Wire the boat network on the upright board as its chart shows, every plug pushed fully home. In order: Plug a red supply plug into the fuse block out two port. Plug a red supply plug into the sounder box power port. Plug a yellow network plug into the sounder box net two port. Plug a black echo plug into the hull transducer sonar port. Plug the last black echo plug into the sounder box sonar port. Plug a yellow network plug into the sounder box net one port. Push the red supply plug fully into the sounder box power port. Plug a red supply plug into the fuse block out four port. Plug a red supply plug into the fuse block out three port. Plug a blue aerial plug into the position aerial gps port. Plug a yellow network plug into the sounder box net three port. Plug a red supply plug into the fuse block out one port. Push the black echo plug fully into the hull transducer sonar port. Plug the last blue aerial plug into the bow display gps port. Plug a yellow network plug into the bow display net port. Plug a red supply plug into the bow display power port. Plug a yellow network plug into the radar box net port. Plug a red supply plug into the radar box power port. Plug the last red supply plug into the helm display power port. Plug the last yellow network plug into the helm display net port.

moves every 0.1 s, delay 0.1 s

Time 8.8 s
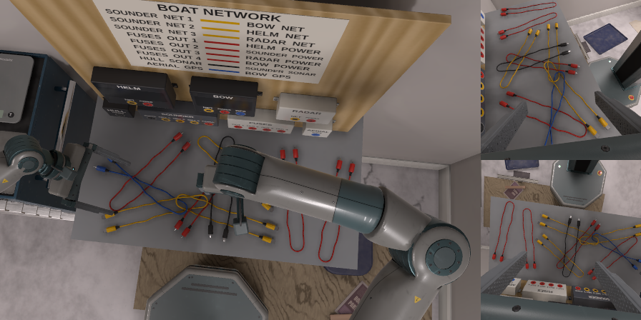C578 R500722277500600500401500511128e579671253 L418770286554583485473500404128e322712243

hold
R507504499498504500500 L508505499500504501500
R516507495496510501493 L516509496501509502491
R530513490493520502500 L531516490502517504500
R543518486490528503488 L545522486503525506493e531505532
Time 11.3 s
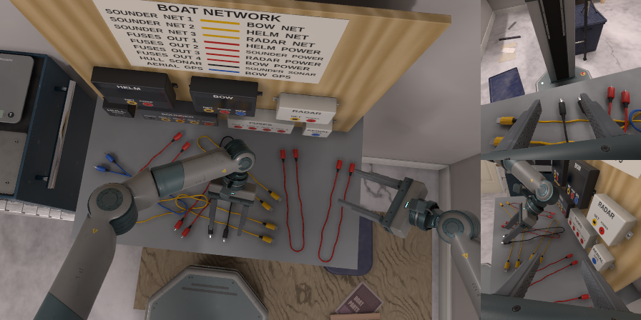C578 R570753286432560542553501585078e630700181 L490803259485571431402500521075e427736273

hold
L500502503
R499502502
hold
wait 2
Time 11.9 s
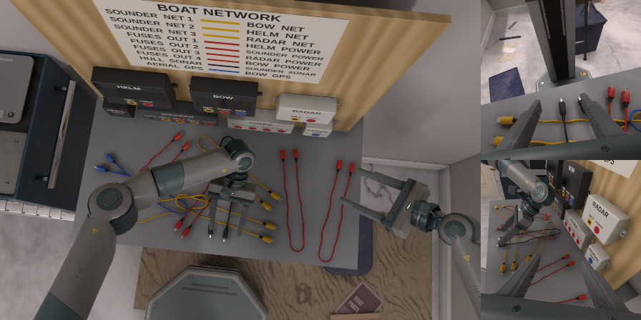C578 R572754287432559544554500584078e630701180 L490803259485571431402500521075e427736273

hold
hold
hold
R499502503
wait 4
L501507501500500500460
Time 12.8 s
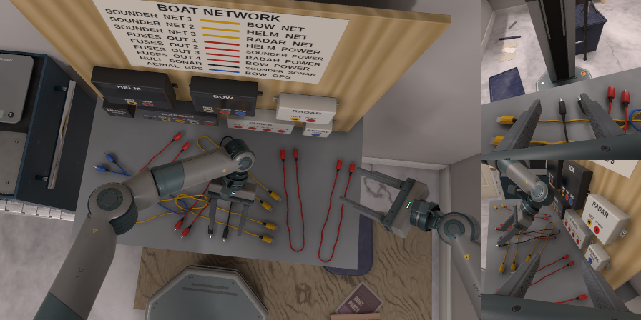C578 R571754287432559544554500584078e630701180 L490803259485571431402500521075e427736273

L500513499500500500460
L500522497500499500471
L500528496
L500531498
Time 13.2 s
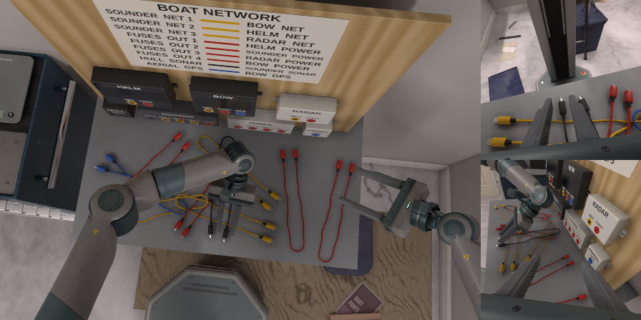C578 R571754287432559544554500584078e630701180 L490806258486571431402500520032e427738273

L501530499
L501524501
L501516502
hold
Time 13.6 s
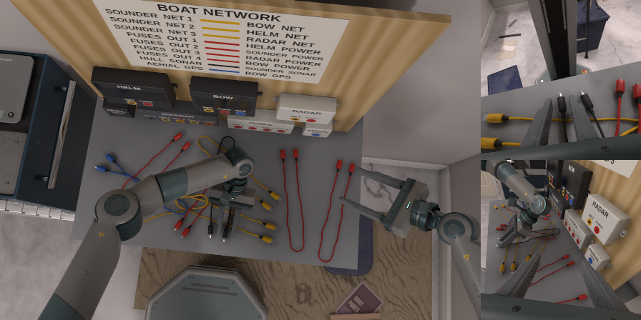C578 R571754287432559544554500584078e630701180 L490814257486571431402500520032e429742270

L500506503500500500468
hold
hold
hold
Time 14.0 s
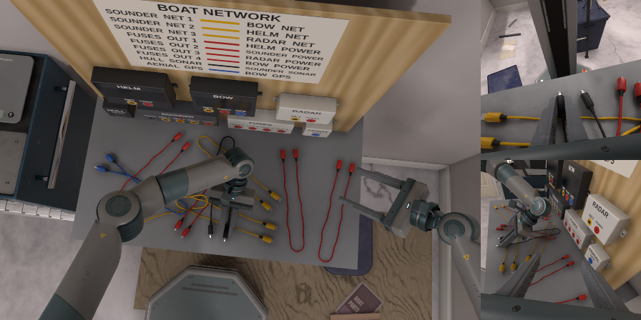C578 R571754287432559544554500584078e630701180 L490816257486571431402500519015e429743270

L500502503
L500496503
L500489504501498500500
L500478507503493499500
L499471511506486499500
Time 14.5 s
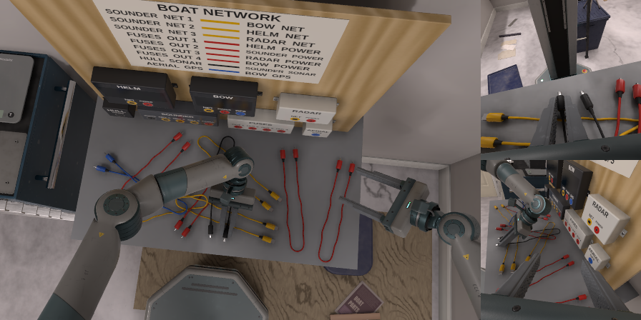C578 R571754287432559544554500584078e630701180 L490813257487571431402500519015e428742270

L498471518510476499500
L495476524513468500500
L492485529514462501500
L489491533513459502500
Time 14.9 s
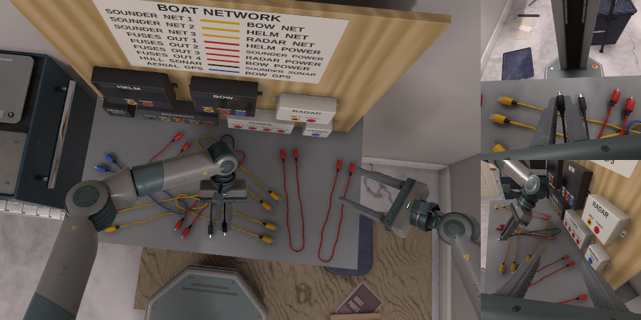C578 R571754287432559544554500584078e630701180 L489804262504579439400499493015e413737275

R500502502 L485496535512457503500
L481498537511456504500
L476498538509456505500e434482497
L472498539508456505500e438481495
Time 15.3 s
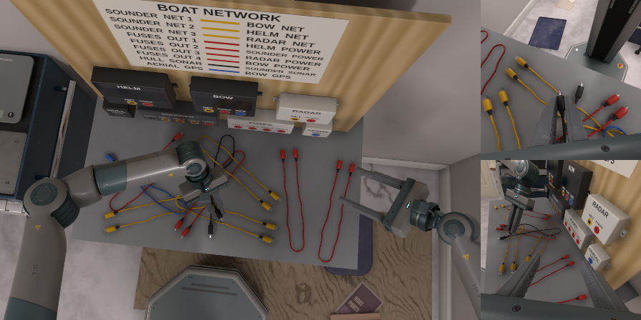C578 R571754287432559544554500584078e630701180 L484802273525587458415499448015e392734276

L468498539506456505500e440482492
L465498538504456505500
L463497537502455504500
L461497537501455503500
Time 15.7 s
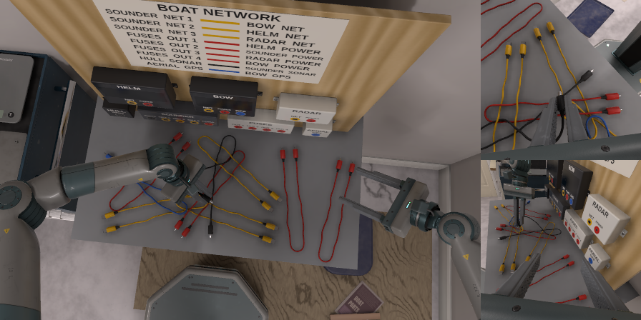C578 R571754287432559544554500584078e630701180 L474801285535591479449500414015e374730274

L460496537501455501500
L458497537501455500500
L457497537500455498500
L456497537500455497500
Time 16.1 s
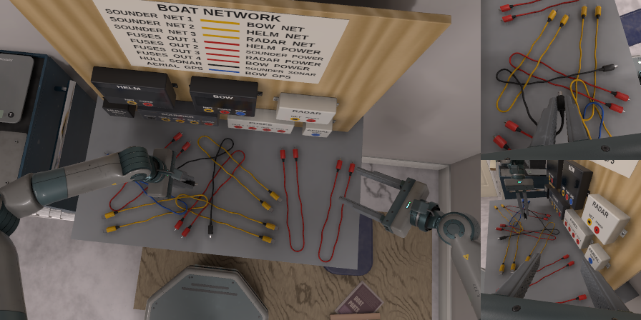C578 R571754287432559544554500584078e630701180 L461799296539592499497500400015e360728269

L455496538501456495500
L453495540502456494500
L451495541504456492500
L449495542506456492500
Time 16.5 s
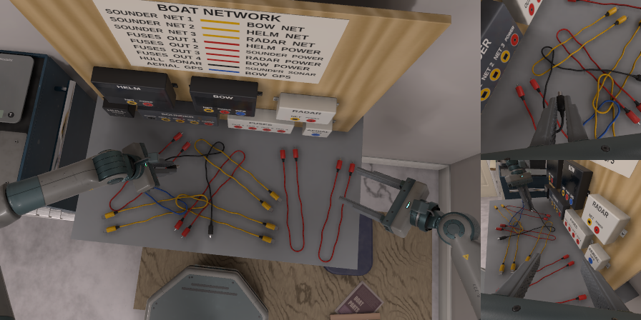C578 R571754287432559544554500584078e630701180 L447797307540590520545500411015e348728262

L446494543508456491500e462503467
L442493544510457491500
L438493543512457492500
L435493542514458492500
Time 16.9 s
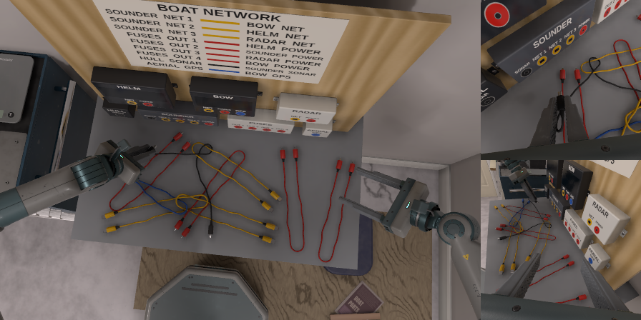C578 R571754287432559544554500584078e630701180 L430795321532583545581500442015e338730253

L437496540515461494500
L443500538514466496500e485513477
L458507535511475498500
L474514530507484499500
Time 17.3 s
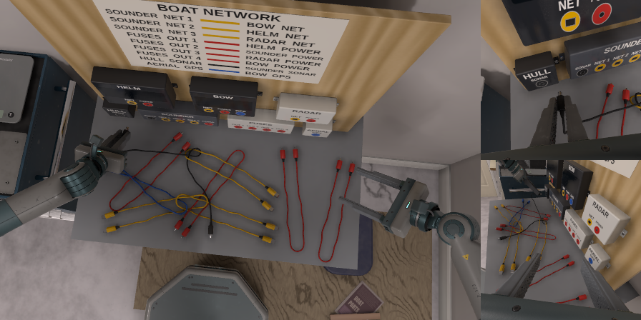C578 R571754287432559544554500584078e630701180 L410793333514573567598500479015e332735245

L488516523
L495514515
L498509508
hold
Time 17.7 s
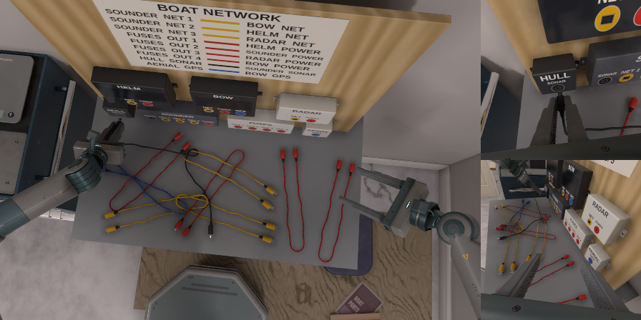C578 R571754287432559544554500584078e630701180 L406797339508570571599500489015e335739245

L499504502
hold
hold
hold
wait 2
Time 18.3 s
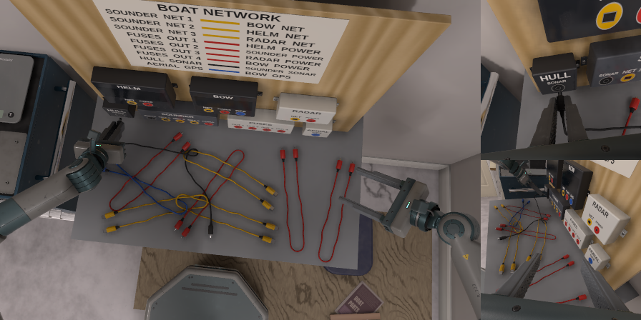C578 R571754287432559544554500584078e630701180 L406797340508570571599500489015e335740245

L498503502
hold
hold
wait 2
L499502505500499500500
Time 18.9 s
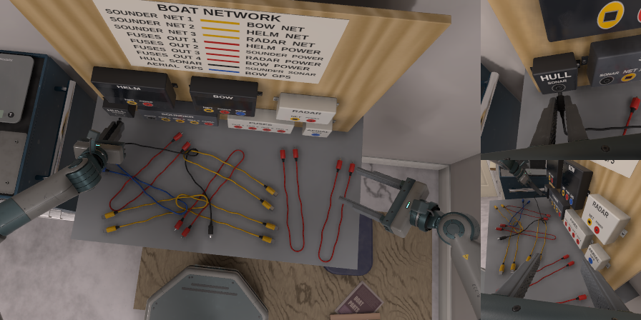C578 R571754287432559544554500584078e630701180 L406797340508570571599500489015e335740245

L499502508501499500500
L499501512
L500501514501499500500
L500502517501499500500
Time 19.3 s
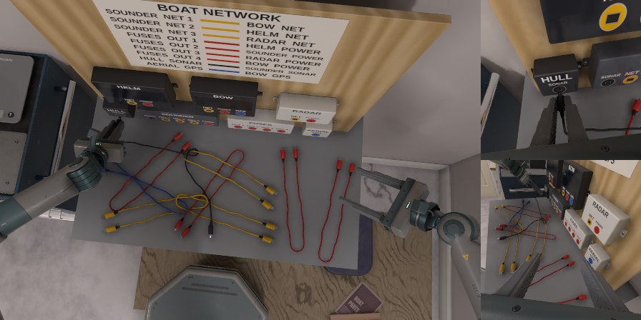C578 R571754287432559544554500584078e630701180 L405797341507569572599500490015e336740246

L501502518
L501502520
L501502522
hold
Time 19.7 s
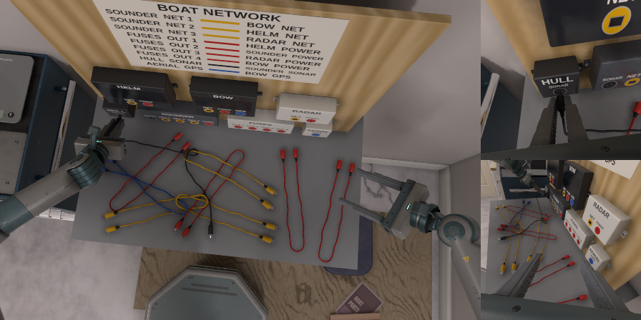C578 R571753286432559544554500584078e630701180 L406797342506571570600500491015e338740247

L500503518
L499503511
L498504499
L498504496
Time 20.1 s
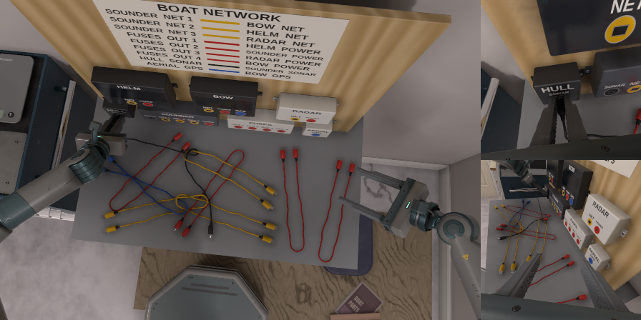C578 R571754287432559544554500584078e630702181 L406797346506569572600500491015e339740248

hold
hold
hold
hold
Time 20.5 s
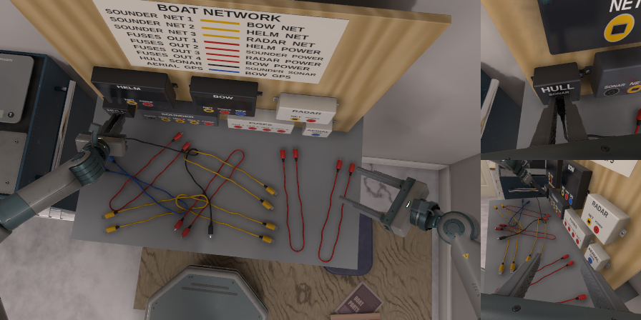C578 R571754287432559544554500584078e630701180 L406797346507568573600500491015e338741247

hold
L499504498499500500510
L498504499499500500504
hold
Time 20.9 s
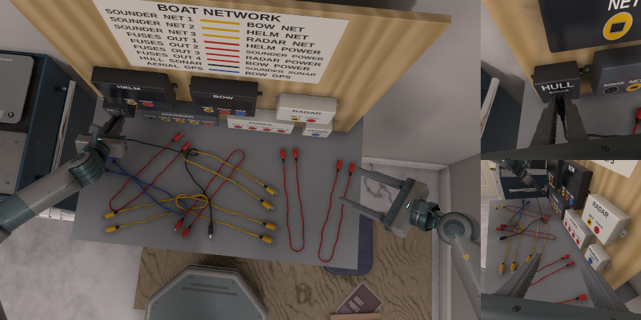C578 R571754287432559544554500584078e630701180 L406797345507568573600500491023e337741247

hold
L499503501
L499502498
L499502496
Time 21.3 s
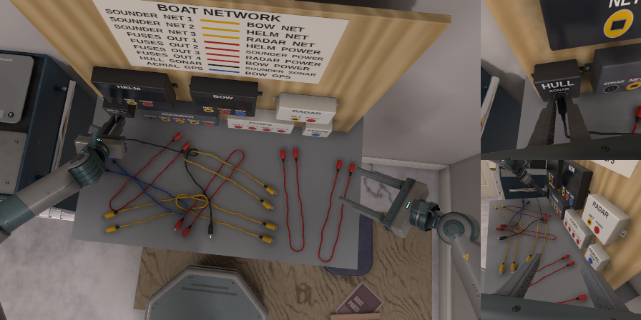C578 R571754287432559544554500584078e630701180 L406797344507569572600500491019e337741247

hold
hold
hold
L500503502500500500481
